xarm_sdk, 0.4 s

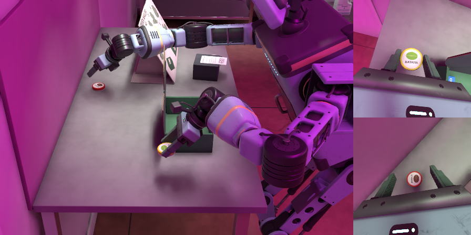R 770 -368 87, 53 -47 -71, -66 -75 0, 85. L 523 218 115, 66 -4 -75, -5 -100 2, 54. Base. Camera 583 1260 888, -7 -84 -54, -100 8 2
right.set_servo_cartesian([770.1, -367.6, 87.4, 179.8, -44.9, -41.2])
right.set_gripper_position(654)
left.set_servo_cartesian([522.7, 217.5, 114.6, 178.7, -41.5, -1.8])
left.set_gripper_position(415)
base.move(0.0, 0.0, 0.0)

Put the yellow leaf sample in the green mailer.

right.set_servo_cartesian([770.3, -367.4, 87.0, 179.8, -44.8, -41.2])
left.set_servo_cartesian([465.0, 126.5, 130.2, 181.0, -36.2, -3.2])
left.set_gripper_position(385)
